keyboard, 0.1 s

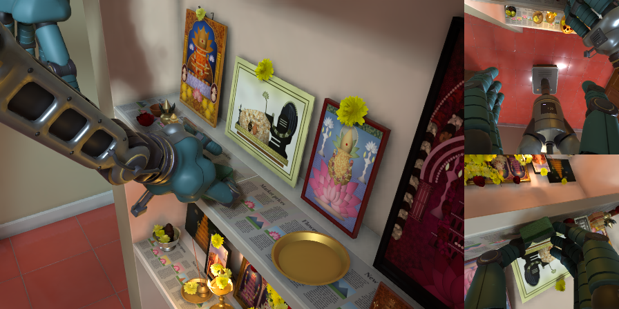R -38 551 849, 38 57 72, -69 -35 64, 45, tips 0 -39 232, 37 37 235, 0 34 234, -37 35 234. L -337 350 811, 0 100 0, 62 0 -79, 202, tips 0 120 232, 37 -117 234, 0 -117 234, -37 -117 234. Camera 592, 0 51 86, 100 0 0

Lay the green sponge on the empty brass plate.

R> d11 s1 x1
